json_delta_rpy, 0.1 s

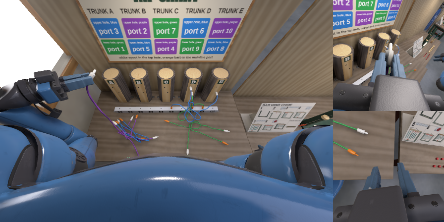R 212 -550 1096, 50 -22 -84, 20 -91 36, 36. L 374 272 1449, 58 -78 -25, -77 -62 14, 15. Base. Head 0 62. Camera 94 0 1738, 47 0 -88, 0 -100 0

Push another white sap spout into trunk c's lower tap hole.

{"left": {"position": {"x": -0.5, "y": -0.6, "z": 4.3}, "rotation": {"roll": 0.7, "pitch": -0.6, "yaw": 0.1}, "grip": 0.01}}
